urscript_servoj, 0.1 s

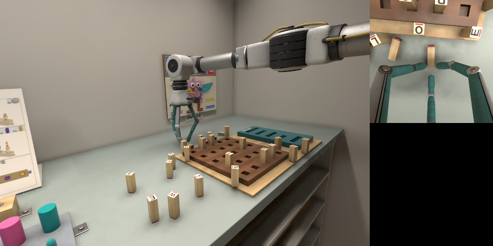R joints 97 6 -97 24 -83 88 129, 764 -65 28, 0 0 -100, 35 94 0, 25, tips 0 -19 199, 16 9 200, -16 9 200. Torso joints 286. Base. Camera 183 303 258, 81 -53 -23, -56 -83 -5
servoj([1.6851, 0.1006, -1.6919, 0.4266, -1.4544, 1.5393, 2.2478])
rq_move(219)
set_thumb([0.000, -0.019, 0.199])
set_index([0.016, 0.009, 0.200])
set_middle([-0.016, 0.009, 0.200])
set_torso([0.286])
set_base([0.000, 0.000, 0.0000])

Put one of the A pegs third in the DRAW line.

servoj([1.6689, 0.1045, -1.6938, 0.4330, -1.4579, 1.5207, 2.2509])
rq_move(225)
set_thumb([0.000, -0.018, 0.199])
set_index([0.014, 0.008, 0.199])
set_middle([-0.014, 0.008, 0.199])
